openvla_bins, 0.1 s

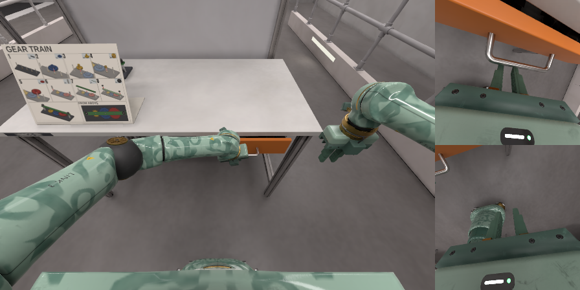R 345 39 497, 2 62 78, 100 0 -2, 24. L 82 60 694, 25 29 92, 96 -17 -20, 17. Base. Head 0 52. Camera 1347, 0 -62 -79

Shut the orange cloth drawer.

128 128 128 128 128 128 55 127 128 128 127 128 129 41 128 128 128 128 128
